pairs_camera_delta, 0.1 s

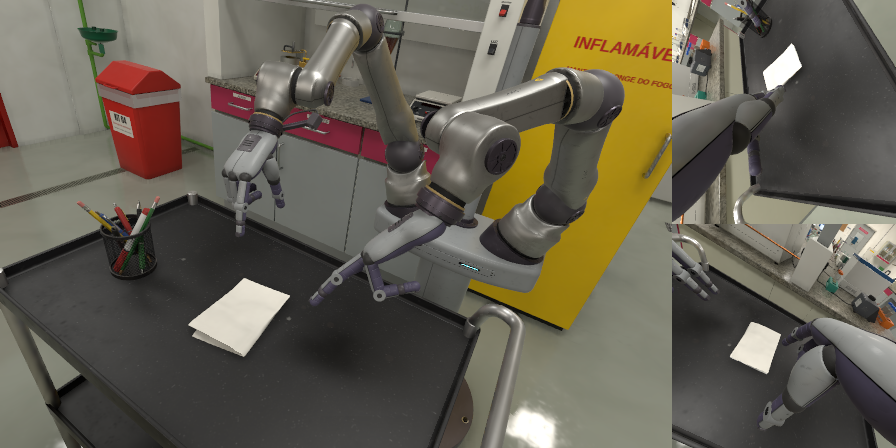R -145 -18 695, 3 89 45, -51 40 -76, 72, tips 17 -13 135, 28 115 137, 6 36 99, -11 31 88. L 89 123 538, 10 98 19, 98 -7 -17, 34, tips 61 -114 82, 34 -160 104, 6 -170 110, -10 -25 88. Camera 1340, 11 -85 -51

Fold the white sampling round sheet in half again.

R: position x=+9 y=-21 z=+11 rotation rx=+0.7 ry=-0.3 rz=+0.6 grip=+1 thumb thumb_x=+0 thumb_y=+0 thumb_z=+0 index index_x=+0 index_y=+0 index_z=+0 middle middle_x=+0 middle_y=+0 middle_z=+0 ring ring_x=+0 ring_y=+0 ring_z=+0 | L: position x=+0 y=+0 z=+0 grip=-1 thumb thumb_x=+1 thumb_y=+0 thumb_z=-1 index index_x=+0 index_y=+0 index_z=+0 middle middle_x=+0 middle_y=+0 middle_z=+0 ring ring_x=+0 ring_y=+0 ring_z=+0
